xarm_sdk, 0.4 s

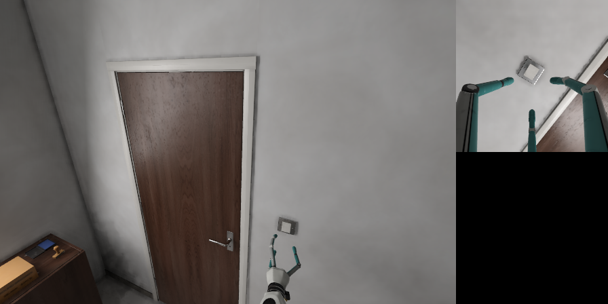R 812 -64 1260, 99 -10 0, 10 99 -3, 92, tips 0 -53 200, 45 26 200, -45 26 200. Base. Camera 77 14 1982, 91 21 -36, 22 -98 0
arm.set_servo_cartesian([811.8, -63.8, 1259.8, -91.0, 88.3, -96.8])
arm.set_gripper_position(447)
arm.move_thumb(0.0, -52.8, 199.7)
arm.move_index(45.3, 26.3, 200.1)
arm.move_middle(-45.1, 26.1, 200.0)
base.move(0.0, 0.0, 0.0)

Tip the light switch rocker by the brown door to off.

arm.set_servo_cartesian([800.1, -62.0, 1259.5, -88.7, 88.3, -94.8])
arm.set_gripper_position(700)
arm.move_thumb(0.0, -81.2, 198.8)
arm.move_index(70.2, 40.1, 199.2)
arm.move_middle(-69.8, 40.8, 199.1)
base.move(-0.1, 0.0, 0.0)
